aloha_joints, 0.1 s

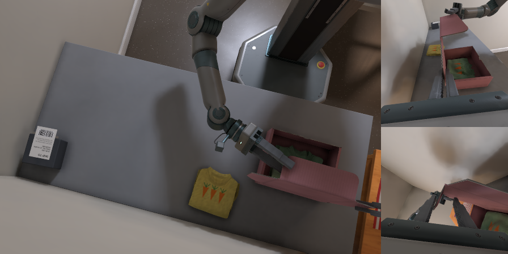R joints 24 32 -29 92 128 -41 -7, 664 -86 268, 39 92 10, 23 0 -97, 52. L joints 76 41 -102 62 -23 59 -100, 712 182 202, 1 -86 -51, -100 -1 0, 8. Torso joints 840. Base. Camera 797 -349 1245, -18 -5 -98, -27 96 0
[1.333, 0.708, -1.772, 1.086, -0.397, 1.029, -1.752, 0.06, 0.415, 0.552, -0.513, 1.597, 2.238, -0.713, -0.126, 0.41, 0.840, 0.000, 0.000, 0.000]

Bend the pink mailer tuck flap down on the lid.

[1.333, 0.708, -1.772, 1.086, -0.397, 1.029, -1.752, 0.07, 0.462, 0.622, -0.596, 1.655, 2.207, -0.631, 0.080, 0.45, 0.840, 0.000, 0.000, 0.000]
